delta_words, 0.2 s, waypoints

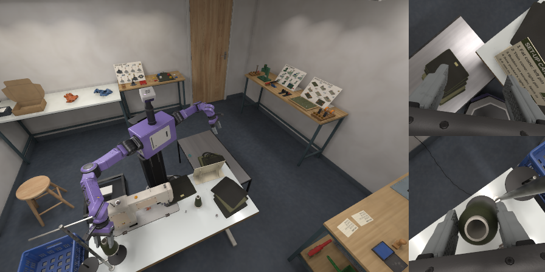R -493 1015 320, -1 91 -42, -100 0 2, 55. L 128 985 1214, 39 91 -18, -41 0 -91, 80. Base. Camera 1359, 1 66 75, 100 -1 0

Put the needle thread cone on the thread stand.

R down 10 tipaway 0 close 10 L away 1 tipaway 0 B500500499
